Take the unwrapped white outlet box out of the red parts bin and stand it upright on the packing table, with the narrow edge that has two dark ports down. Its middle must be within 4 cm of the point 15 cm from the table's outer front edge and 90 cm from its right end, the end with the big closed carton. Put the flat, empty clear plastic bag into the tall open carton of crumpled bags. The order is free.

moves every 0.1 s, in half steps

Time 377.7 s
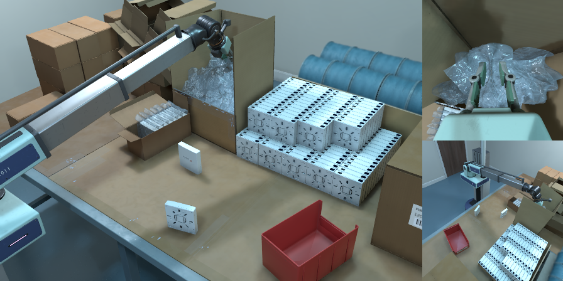C534 R506693682531579553589496454040e471653635

R500500500500500500530
hold
hold
R498496499
R492478494
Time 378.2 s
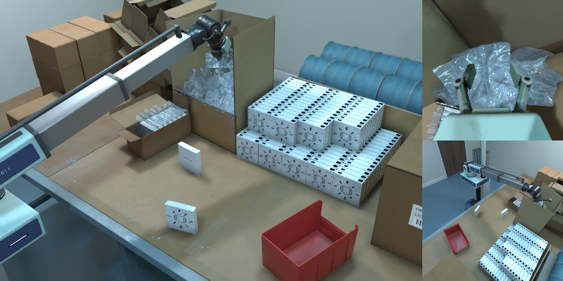C534 R506692682531579553589496454069e471653635

R485454486
R473424473
R461406461
R447406445
R432416431
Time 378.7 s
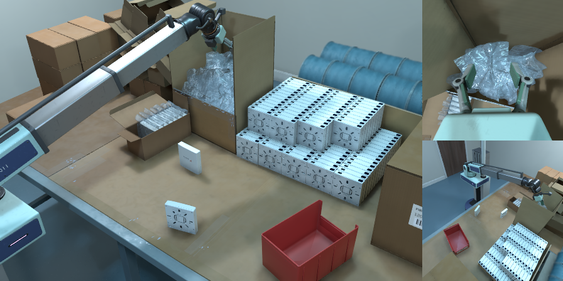C534 R500678676532579553589496454069e465639629

R418440417
R413458410
R411470409
R415478414
R430484430
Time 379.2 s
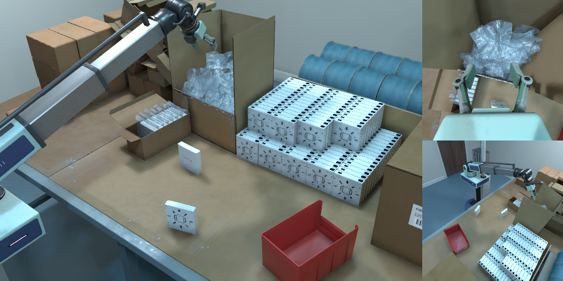C534 R482668658532579553589496454069e447631611

R448488448
R472494471
R488498488
hold
hold
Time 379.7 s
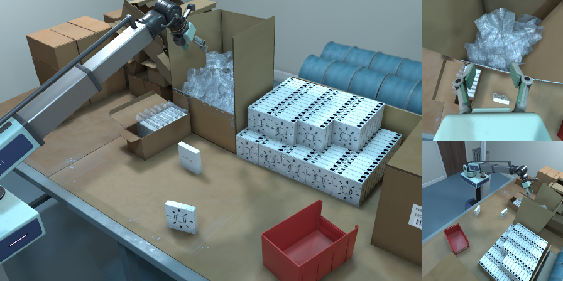C534 R475666651532579553589496454069e440630605

hold
hold
hold
hold
hold
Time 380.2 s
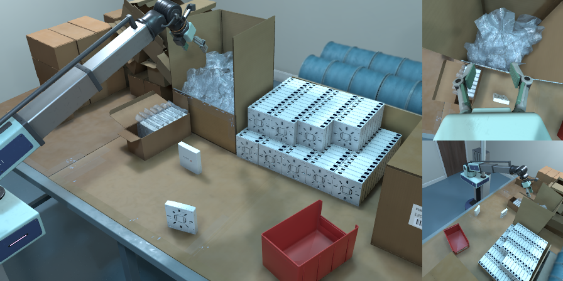C534 R476666651531579553589496454069e441630605

hold
hold
hold
hold
hold
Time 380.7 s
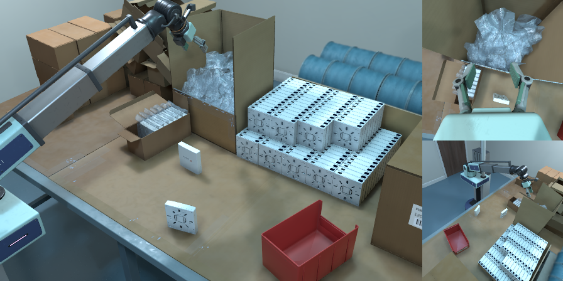C534 R476666651531579553589496454069e441630605

done
